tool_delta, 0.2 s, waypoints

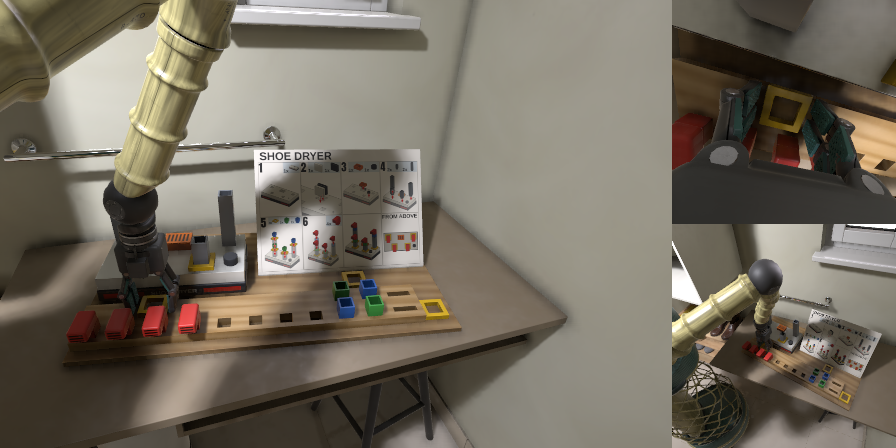R -339 580 640, 0 100 0, 99 0 17, 66. Camera 633, 3 51 86, 100 -6 0

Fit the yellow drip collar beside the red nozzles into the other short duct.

R500501503500500500500
